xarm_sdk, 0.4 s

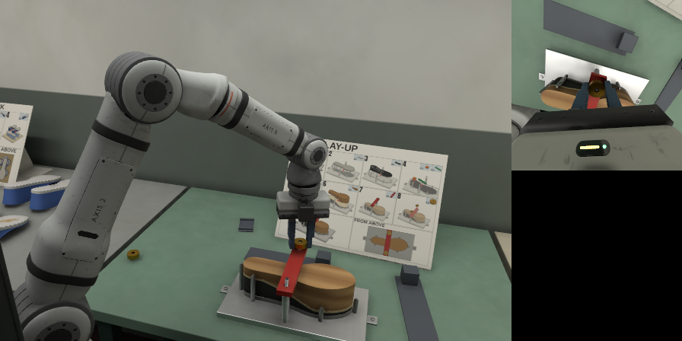R 353 -431 120, 0 0 -100, 11 -99 0, 29. Base. Camera -472 -333 631, 93 1 -38, 2 -100 2
arm.set_servo_cartesian([352.8, -431.3, 120.3, 179.9, -0.3, 6.1])
arm.set_gripper_position(222)
base.move(0.0, 0.0, 0.0)

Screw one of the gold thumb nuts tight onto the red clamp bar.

arm.set_servo_cartesian([351.2, -430.7, 120.0, 179.8, -0.3, -43.2])
arm.set_gripper_position(0)
base.move(-0.1, 0.0, 0.0)
